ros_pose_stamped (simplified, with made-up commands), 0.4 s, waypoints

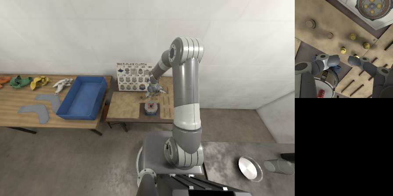R 570 119 60, -1 0 -100, 50 -87 -1, 17, tips 0 -21 158, 30 124 157, 0 19 160, -30 123 159. Camera 11 159 874, 54 1 -84, 3 -100 0
pose: {position: {x: 0.5695, y: 0.1190, z: 0.0595}, orientation: {x: -0.966, y: -0.258, z: 0.003, w: 0.002}}
gripper: {position: 0.0173}
thumb: {thumb_x: 0.0000, thumb_y: -0.0214, thumb_z: 0.1580}
index: {index_x: 0.0303, index_y: 0.1245, index_z: 0.1572}
middle: {middle_x: 0.0000, middle_y: 0.0192, middle_z: 0.1603}
ring: {ring_x: -0.0303, ring_y: 0.1229, ring_z: 0.1587}

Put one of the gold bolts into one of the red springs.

pose: {position: {x: 0.5706, y: 0.1204, z: 0.0280}, orientation: {x: -0.966, y: -0.260, z: 0.000, w: 0.000}}
gripper: {position: 0.0168}
thumb: {thumb_x: 0.0000, thumb_y: -0.0211, thumb_z: 0.1581}
index: {index_x: 0.0303, index_y: 0.1247, index_z: 0.1575}
middle: {middle_x: 0.0000, middle_y: 0.0193, middle_z: 0.1602}
ring: {ring_x: -0.0303, ring_y: 0.1252, ring_z: 0.1564}
